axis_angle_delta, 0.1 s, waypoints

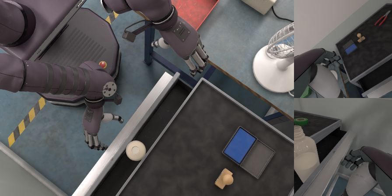R 593 -229 916, 49 3 -87, 7 -100 0, 90, tips 15 -10 140, 20 94 141, 4 95 140, -13 95 136, -28 98 121. L 639 32 1195, 0 0 -100, -100 0 0, 114, tips 15 24 137, 21 -109 141, 4 -109 141, -13 -110 136, -28 -111 118. Camera 736 -239 2010, -11 16 -98, 80 59 1

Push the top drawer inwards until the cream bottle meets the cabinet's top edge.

right position: -1.1 0.1 0.2; rotation: 0.05 -0.43 0.90 1.3; gripper: 10.3; thumb: 0.0 -0.7 -0.1; index: 0.3 1.2 0.0; middle: 0.0 0.8 0.0; ring: 0.0 0.9 0.0; little: 0.0 0.9 -0.1
left position: 0.0 0.0 0.0
